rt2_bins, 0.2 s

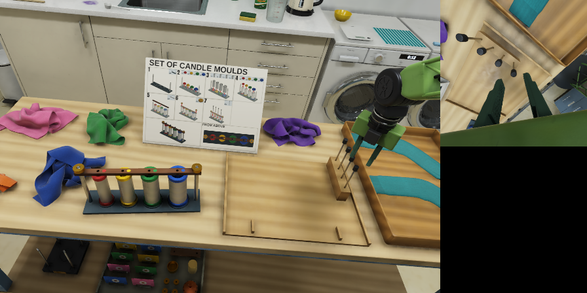R 808 -228 177, 0 1 -100, -92 -38 0, 38. Base. Camera 473 441 760, 63 -37 -68, -45 -89 8

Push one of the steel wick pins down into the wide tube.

0 128 127 121 127 127 128 163 128 128 128
